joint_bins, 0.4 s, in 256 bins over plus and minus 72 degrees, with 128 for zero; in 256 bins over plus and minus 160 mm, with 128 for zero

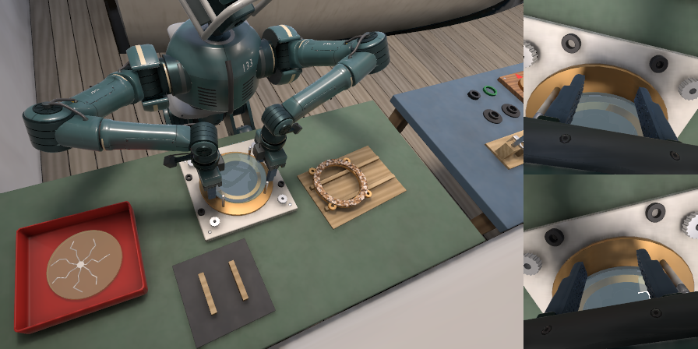R joints 117 43 -105 120 -70 83 163, 364 -141 905, -2 1 -100, -100 0 2, 60. L joints 125 20 -113 112 -61 70 170, 365 37 904, 0 -2 -100, 100 0 0, 60. Torso joints 258. Base. Camera 787 -248 1652, -45 30 -84, 39 91 11

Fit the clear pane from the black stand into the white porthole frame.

129 132 128 129 129 130 125 139 129 132 128 130 128 129 126 140 128 128 128 128
